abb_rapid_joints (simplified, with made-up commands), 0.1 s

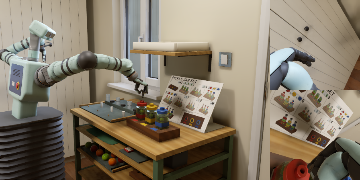R joints 112 106 -109 107 -130 70 -131, 502 -500 187, 0 0 -100, 81 -58 0, 0, tips 19 39 69, 14 42 105, 5 37 64. L joints 125 126 -77 131 -161 155 -160, 305 467 346, 0 -1 -100, -41 -91 1, 81, tips 13 10 103, 18 -89 104, 3 -90 105. Torso joints 199. Base. Camera -505 -1668 525, 62 76 -19, 77 -63 -1
T_ROB_R: MoveAbsJ [112.3,105.9,-108.7,107.2,-129.9,69.9,-131.4], v10, fine, tool0;
T_ROB_R: g_MoveTo 0.0;
T_ROB_R: Set_thumb [19.4,38.6,69.3];
T_ROB_R: Set_index [14.1,42.5,105.3];
T_ROB_R: Set_middle [4.8,36.6,64.0];
T_ROB_L: MoveAbsJ [124.8,126.5,-77.4,131.3,-160.9,154.9,-160.2], v10, fine, tool0;
T_ROB_L: g_MoveTo 80.6;
T_ROB_L: Set_thumb [12.8,10.3,103.3];
T_ROB_L: Set_index [17.8,-89.0,104.3];
T_ROB_L: Set_middle [3.4,-89.5,105.3];
Set_torso [198.7];
Set_base [0.0,0.0,0.0];

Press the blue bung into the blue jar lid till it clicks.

T_ROB_R: MoveAbsJ [110.3,110.0,-108.8,111.1,-137.6,63.5,-123.1], v200, fine, tool0;
T_ROB_R: Set_thumb [18.0,37.1,67.7];
T_ROB_R: Set_index [14.1,41.2,104.8];
T_ROB_R: Set_middle [4.9,36.9,62.0];
T_ROB_L: MoveAbsJ [124.7,126.5,-77.2,131.4,-160.9,155.1,-160.2], v10, fine, tool0;
